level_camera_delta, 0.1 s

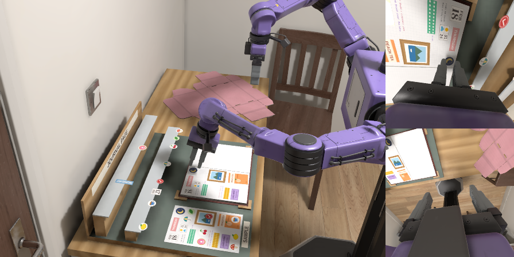R 234 634 1316, 0 100 0, 18 0 98, 94. L 27 849 1088, -23 97 3, -96 -23 17, 19. Base. Camera 919, 1 55 84, 100 -2 0

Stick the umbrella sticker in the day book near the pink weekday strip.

R500500500 L484493497507500532500
